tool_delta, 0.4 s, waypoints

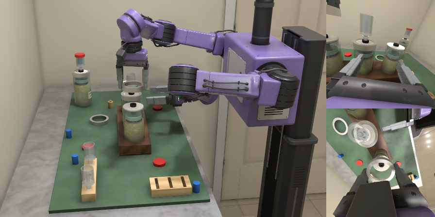R -98 490 1307, 1 100 0, 99 0 -13, 74. L -39 589 1459, -99 11 10, 10 0 99, 94. Base. Camera 735, 0 40 92, 100 -1 0

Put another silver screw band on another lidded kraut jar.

R486503536500500490490 L481394480518500499500 B500500500
